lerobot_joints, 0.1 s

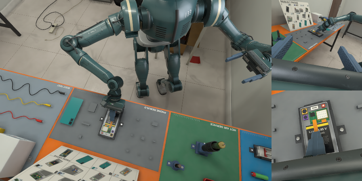R joints 60 77 -76 121 -143 69 80, 473 -391 31, 58 -27 -77, -43 -90 0, 0. L joints 26 47 1 108 -55 76 -49, 423 202 260, 13 -98 -12, -99 -13 -4, 110. Torso joints 294. Base. Camera 701 -282 797, -44 5 -90, 17 98 -2
{"right_j1.pos": 59.6, "right_j2.pos": 77.1, "right_j3.pos": -75.7, "right_j4.pos": 120.8, "right_j5.pos": -143.4, "right_j6.pos": 69.1, "right_j7.pos": 80.4, "right_grip.pos": 0, "left_j1.pos": 26.2, "left_j2.pos": 47.2, "left_j3.pos": 1.3, "left_j4.pos": 108.4, "left_j5.pos": -54.6, "left_j6.pos": 76.3, "left_j7.pos": -49.2, "left_grip.pos": 100, "t1.pos": 293.8, "forward.pos": 0.0, "left.pos": 0.0, "turn_left.pos": 0.0}

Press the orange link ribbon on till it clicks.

{"right_j1.pos": 58.3, "right_j2.pos": 76.3, "right_j3.pos": -76.5, "right_j4.pos": 119.2, "right_j5.pos": -144.1, "right_j6.pos": 67.6, "right_j7.pos": 80.8, "right_grip.pos": 0, "left_j1.pos": 26.9, "left_j2.pos": 47.1, "left_j3.pos": 0.7, "left_j4.pos": 108.1, "left_j5.pos": -54.9, "left_j6.pos": 76.2, "left_j7.pos": -49.0, "left_grip.pos": 100, "t1.pos": 292.9, "forward.pos": -0.1, "left.pos": -0.2, "turn_left.pos": 0.0}
